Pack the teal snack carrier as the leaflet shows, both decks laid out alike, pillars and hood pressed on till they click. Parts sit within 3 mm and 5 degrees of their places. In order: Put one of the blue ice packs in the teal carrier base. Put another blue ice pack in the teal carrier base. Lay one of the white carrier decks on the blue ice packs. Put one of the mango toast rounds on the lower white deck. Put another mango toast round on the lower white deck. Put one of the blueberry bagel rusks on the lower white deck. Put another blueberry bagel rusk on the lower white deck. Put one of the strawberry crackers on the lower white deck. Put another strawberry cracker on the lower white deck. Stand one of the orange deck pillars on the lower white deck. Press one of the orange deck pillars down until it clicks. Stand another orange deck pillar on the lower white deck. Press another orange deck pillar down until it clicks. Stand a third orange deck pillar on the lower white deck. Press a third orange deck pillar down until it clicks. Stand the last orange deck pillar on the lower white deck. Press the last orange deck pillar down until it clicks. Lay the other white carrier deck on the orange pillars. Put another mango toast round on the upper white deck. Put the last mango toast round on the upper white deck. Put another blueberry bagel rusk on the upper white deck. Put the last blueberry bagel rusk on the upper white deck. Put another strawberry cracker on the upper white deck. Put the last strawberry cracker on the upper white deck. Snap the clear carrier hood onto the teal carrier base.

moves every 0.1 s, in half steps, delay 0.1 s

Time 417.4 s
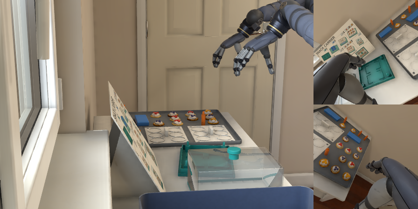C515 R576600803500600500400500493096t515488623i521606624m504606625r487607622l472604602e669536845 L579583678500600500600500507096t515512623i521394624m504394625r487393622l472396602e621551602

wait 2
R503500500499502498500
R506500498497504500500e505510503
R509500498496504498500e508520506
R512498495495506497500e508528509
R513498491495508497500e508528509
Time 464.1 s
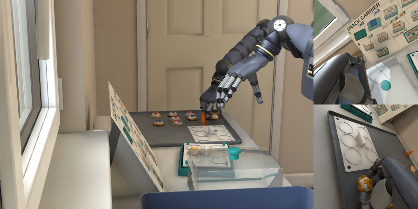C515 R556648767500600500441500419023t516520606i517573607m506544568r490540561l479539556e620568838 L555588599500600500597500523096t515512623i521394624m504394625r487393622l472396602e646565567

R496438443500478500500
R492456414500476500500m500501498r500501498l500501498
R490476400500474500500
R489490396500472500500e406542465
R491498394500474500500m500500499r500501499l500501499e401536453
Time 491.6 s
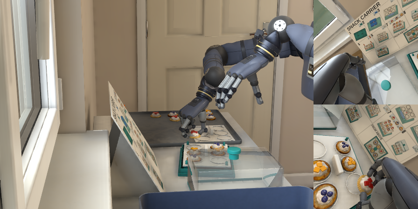C515 R530641673500600501421500439025t516520607i517574607m506545564r490541558l478541552e558587769 L555588598500600500597500523096t515512623i521394624m504394625r487393622l472396602e646565567

R502506496500498500500
R501500502
hold
R500502500 L500500500
R500514500
R500524500
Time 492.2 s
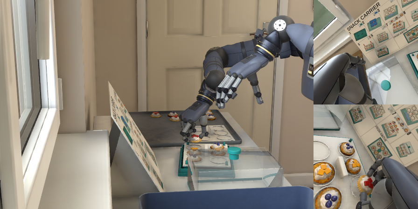C515 R530642672500600501421500438025t516520607i517574607m506545564r490541558l478541552e558588768 L555588599500600500597500523096t515512623i521394624m504394625r487393622l472396602e646565567

R500524500
R500518500i500497499r500501499
R500514500t500501500i500499500r500501500
R500508500t500499500i500501500r500499500
Rt499498500i500502500r500499500
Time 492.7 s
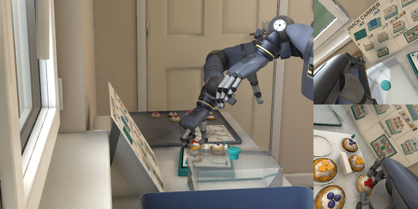C515 R530648672500600501421500438025t516519607i517574608m506545564r490542558l478541552e559591768 L555588599500600500597500523096t515512623i521394624m504394625r487393622l472396602e646565567

Rt499496502i500504500
Rt500497501
Rt500499500
R501500502
Rt499499500
R500496500t500497503i499503503r500500501
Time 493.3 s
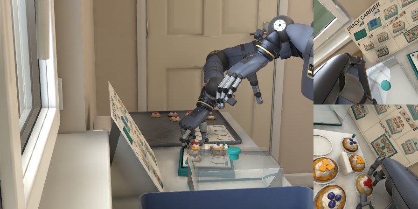C515 R530648673500600501421500438030t516516607i517578607m506545564r490541558l478541552e559591768 L555588599500600500597500523096t515512623i521394624m504394625r487393622l472396602e646565567

R500474500t500496503i499504505m500499505r500499503l500499502
R500452506t500497504i499503504m500500506r500499506l501497503
R496444535498502501500m500500506l501499505e499466538
R492452567500506500500m500500505r500500504e505466564
R491470590499508498500m500499504l500500503e515478579
